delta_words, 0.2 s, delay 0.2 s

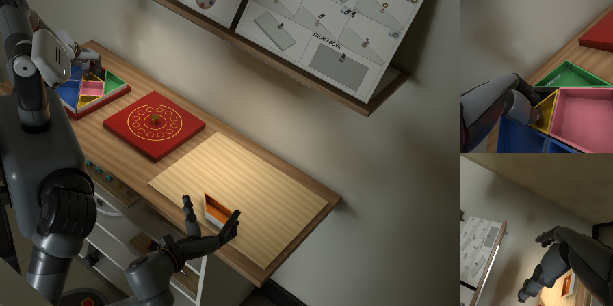R 74 992 835, 11 -13 99, 95 31 -7, 96, tips 17 -13 122, 29 106 123, 6 107 125, -18 107 121. L -364 1362 1763, 5 100 6, -67 7 -74, 4, tips 17 -37 123, 24 -57 125, 6 -56 124, -14 -43 56. Base. Camera 1399, 8 69 71, 99 -12 0

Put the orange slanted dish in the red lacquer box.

R right 0 L right 3 up 21 near 4 tipaway 0 open 16t500508500i501492500m500491501r500503509 B500500500
